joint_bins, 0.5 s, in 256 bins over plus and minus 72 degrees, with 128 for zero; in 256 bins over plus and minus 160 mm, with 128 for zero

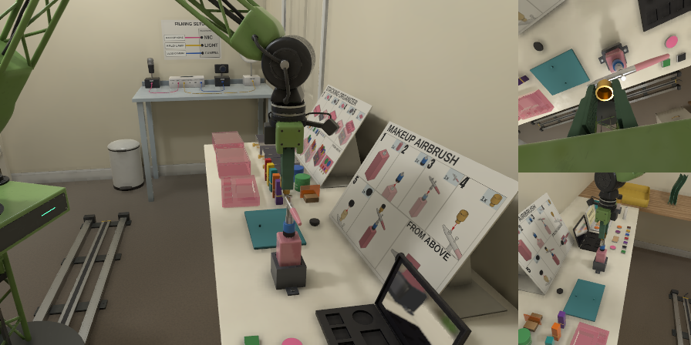R joints -3 35 92 0 53 167, 890 38 201, 0 0 -100, 26 -97 0, 25. Torso joints 566. Base. Camera 1017 -664 515, -24 90 -37, 97 25 0

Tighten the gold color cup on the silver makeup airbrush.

128 128 128 128 128 129 87 128 128 128 128
